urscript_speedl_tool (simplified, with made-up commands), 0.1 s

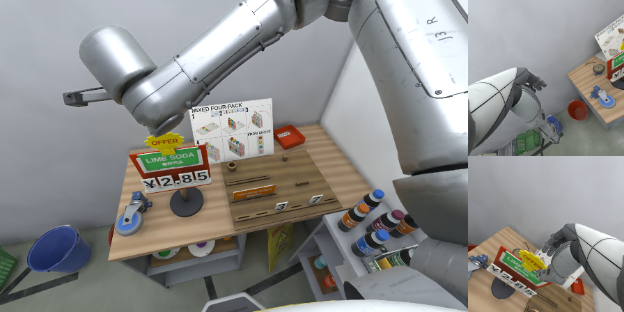R -203 309 384, -2 100 8, -27 -8 96, 39, tips 14 23 134, 24 79 135, 7 79 135, -11 79 131. L -591 193 167, 0 100 0, 21 0 -98, 104, tips 9 10 133, 25 -112 135, 7 -113 135, -11 -113 131. Base. Head -12 48. Camera 1608, 0 75 67, 100 0 0

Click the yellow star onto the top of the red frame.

halt
